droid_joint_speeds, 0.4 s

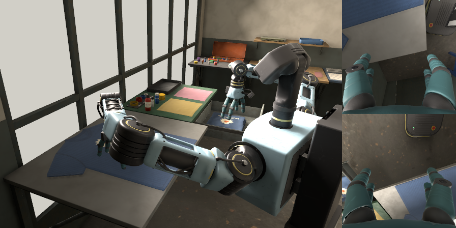R joints 142 72 -122 117 -69 99 133, 387 -308 1006, 0 0 -100, 0 100 0, 112, tips 19 -66 131, 19 66 131, -19 66 131, -19 -66 131. L joints 124 49 -123 86 112 -86 37, 520 299 960, 0 1 -100, -99 -12 0, 112, tips 19 66 131, 19 -66 131, -19 -66 131, -19 66 131. Torso joints 605. Base. Camera -202 765 1512, 63 -67 -40, -72 -69 3

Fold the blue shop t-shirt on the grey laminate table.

[0.00, 0.00, 0.00, 0.00, 0.00, 0.00, 0.00, 0.00, 0.000, 0.000, 0.000, 0.000, 0.000, 0.000, 0.000, 0.000, 0.000, 0.000, 0.000, 0.000, 0.00, 0.00, 0.00, 0.00, 0.00, 0.00, 0.00, 0.00, 0.000, 0.000, 0.000, 0.000, 0.000, 0.000, 0.000, 0.000, 0.000, 0.000, 0.000, 0.000, 0.000, -0.101, 0.310, -0.578]
